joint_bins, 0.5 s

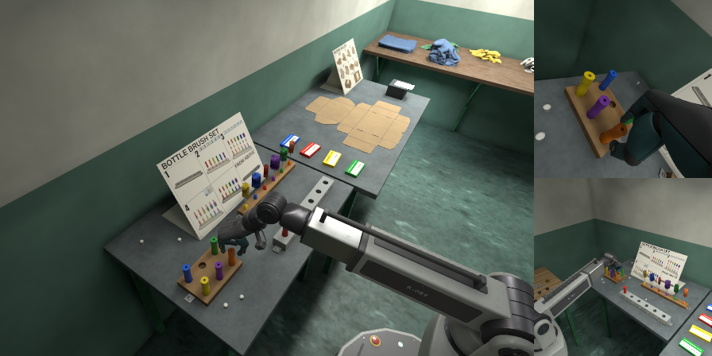R joints -11 96 109 11 -61 -19, 715 173 86, -1 0 -100, 89 46 -1, 17, tips 15 22 122, 15 73 123, 6 36 87, -8 32 78, -18 32 70. Torso joints 503. Base. Camera 353 583 874, 39 -64 -66, -82 -57 6

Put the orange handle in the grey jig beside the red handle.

128 127 128 128 129 128 23 128 133 128 129 120 127 128 128 128 128 128 128 128 128 128 128 128 128 128
